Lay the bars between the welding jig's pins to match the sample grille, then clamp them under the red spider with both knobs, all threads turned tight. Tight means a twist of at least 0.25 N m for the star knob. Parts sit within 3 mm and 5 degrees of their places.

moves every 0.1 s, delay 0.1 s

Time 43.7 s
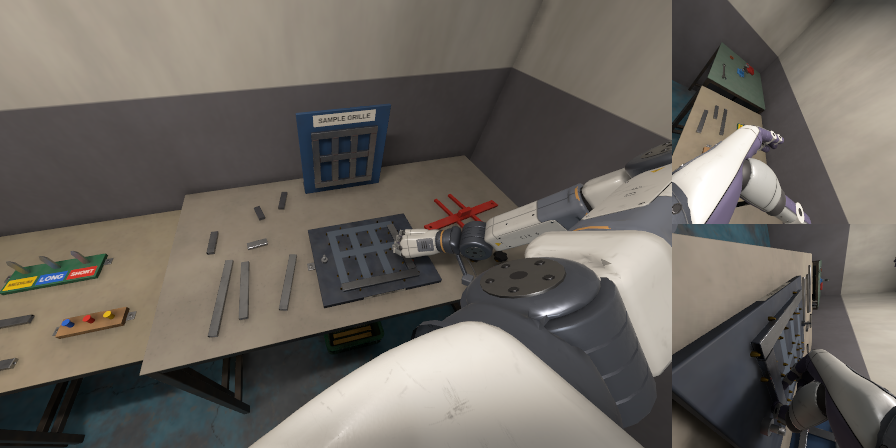C548 R549655364482570569403500474010t515530624i515564626m507545563r490543556l478542551e613549312 L385547304489510599597480512096t515512623i521394624m504394625r487393622l472396602e390606222 E463548

R500490500t500496500i500504500
R497481499t500500499i500501499
R492471497t500496500i500505500m500500502r500499501l500499501
R480468494t500494500i500506500m500499506r500499502l500500503
R465472490r500498506l500499504
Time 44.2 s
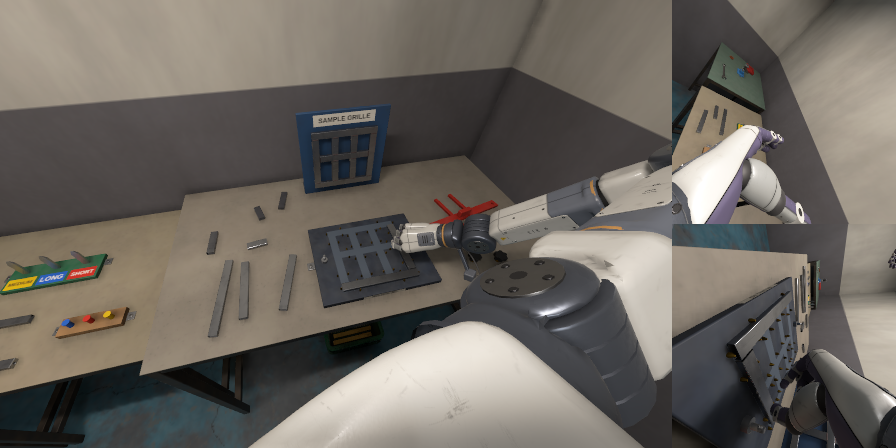C548 R546645363482570569403500474017t515525624i515569625m507544565r490542557l478541552e615543308 L385547304489510599597480512096t515512623i521394624m504394625r487393622l472396602e390606222 E463548

R458483488m499500506r500499504l501497504
R463492490m499500506r500499507l501498505
R470498491r500499505
R474499492m500500502
R474500491m500500502l500500502
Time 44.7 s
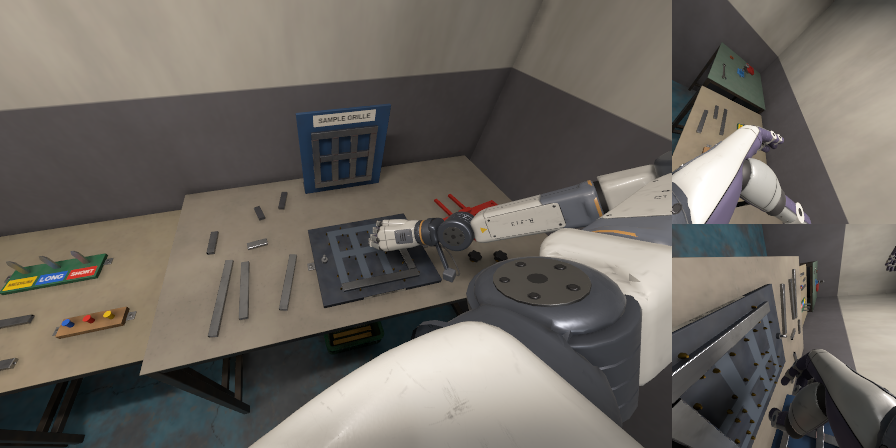C548 R529640358482570569403500474022t515521624i515573625m506543573r490540565l479539558e615549308 L385547304489510599597480512096t515512623i521394624m504394625r487393622l472396602e390606222 E463548

R468500490r500500501
R462500489
R456500487
R451500486499500500500
R447501484
